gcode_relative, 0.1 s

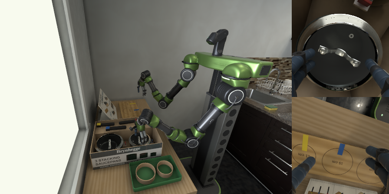R 418 -558 213, 0 0 -100, -38 93 0, 90, tips 0 -54 145, 12 53 147, -12 53 147. L 562 33 104, 1 -1 -100, 32 -95 2, 90, tips 0 54 148, 12 -53 148, -12 -53 148. Base. Camera 730 783 768, -24 -88 -40, -97 25 3

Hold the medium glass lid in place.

T1 G91 G1 X0.1 Y0.7 Z0.1 A0.0 B0.0 C0.0 S90.1
T2 G91 G1 X0.2 Y0.2 Z3.3 A0.0 B0.0 C0.0 S126.1
